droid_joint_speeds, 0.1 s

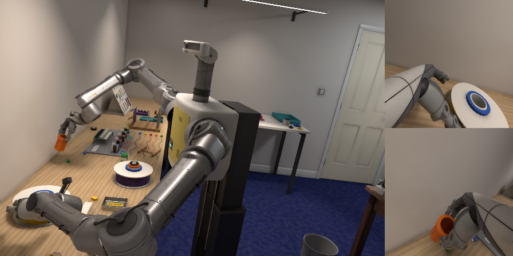R joints 90 93 -113 111 -142 60 -43, 576 -548 964, 41 1 -91, 36 -92 15, 52, tips 13 15 134, 26 83 136, 7 84 135, -11 47 60. L joints 50 53 -65 102 -141 20 -82, 610 26 905, 1 -82 -58, -100 0 -3, 104, tips 9 10 133, 25 -113 135, 7 -113 135, -11 -44 71. Torso joints 741. Base. Camera 435 1007 1513, -33 -90 -27, -94 30 14

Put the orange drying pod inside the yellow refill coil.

[0.06, -0.22, 0.06, 0.47, -0.31, 0.33, 0.33, 0.64, 0.000, 0.000, 0.000, 0.000, 0.000, 0.000, 0.000, 0.000, 0.000, 0.000, 0.000, 0.000, 0.00, 0.00, 0.00, -0.01, 0.00, 0.00, 0.00, 0.00, 0.000, 0.000, 0.000, 0.000, 0.000, 0.000, 0.000, 0.000, 0.000, 0.000, 0.000, 0.000, 0.003, 0.000, 0.000, 0.00]
